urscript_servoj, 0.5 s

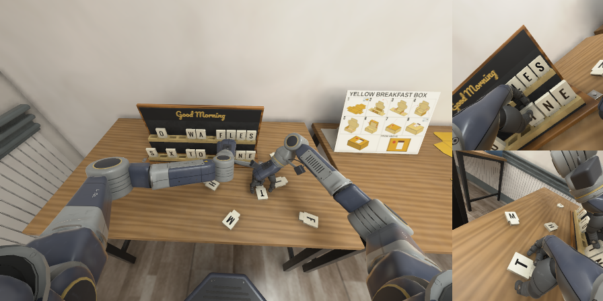R joints 34 56 -71 63 91 -91 -70, 466 -128 815, -24 -4 -97, -14 99 0, 38, tips 15 10 124, 15 83 125, 6 43 74, -10 40 66, -21 39 59. L joints 18 67 -98 86 4 -68 88, 606 5 879, 41 0 -91, -91 5 -41, 4, tips 18 -50 120, 22 -69 126, 4 -69 126, -10 -40 67, -21 -39 59. Torso joints 557. Base. Camera 115 3 1419, 69 3 -72, 4 -100 0
servoj([0.5931, 0.9818, -1.2362, 1.0952, 1.5835, -1.5926, -1.2196]) # right
rq_move(154) # right
set_thumb([0.015, 0.010, 0.124]) # right
set_index([0.015, 0.083, 0.125]) # right
set_middle([0.006, 0.043, 0.074]) # right
set_ring([-0.010, 0.040, 0.066]) # right
set_little([-0.021, 0.039, 0.059]) # right
servoj([0.3116, 1.1710, -1.7172, 1.4976, 0.0771, -1.1828, 1.5283]) # left
rq_move(245) # left
set_thumb([0.018, -0.050, 0.120]) # left
set_index([0.022, -0.069, 0.126]) # left
set_middle([0.004, -0.069, 0.126]) # left
set_ring([-0.010, -0.040, 0.067]) # left
set_little([-0.021, -0.039, 0.059]) # left
set_torso([0.557])
set_base([0.000, 0.000, 0.0000])

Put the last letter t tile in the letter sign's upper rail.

servoj([0.5924, 0.9812, -1.2361, 1.0925, 1.5825, -1.5922, -1.2222]) # right
rq_move(190) # right
set_thumb([0.014, 0.021, 0.124]) # right
set_index([0.015, 0.073, 0.125]) # right
servoj([0.3118, 1.1588, -1.7224, 1.4875, 0.0635, -1.1748, 1.5348]) # left
rq_move(255) # left
set_index([0.022, -0.067, 0.126]) # left
set_middle([0.004, -0.068, 0.126]) # left
set_ring([-0.010, -0.041, 0.066]) # left
set_base([0.000, 0.000, 0.0001])
